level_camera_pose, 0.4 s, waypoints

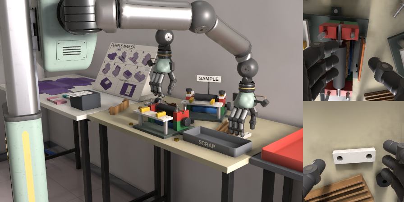R 352 448 1310, 0 100 -1, -74 0 -67, 82, tips 0 -51 145, 23 49 146, 0 49 147, -23 49 147. L 51 344 1503, -1 100 0, 74 0 67, 42, tips 0 31 145, 23 -29 146, 0 -29 147, -23 -29 146. Base. Camera 485, 0 25 97, 100 1 0
R588612578500600499426500433082t500500500i500500500m500500500r500500500 L513586626499600500574500567042t500500500i500500500m500500500r500500500 B500500500

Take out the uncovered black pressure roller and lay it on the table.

R588612577500600499426499433083 L516594612500600500574501567042
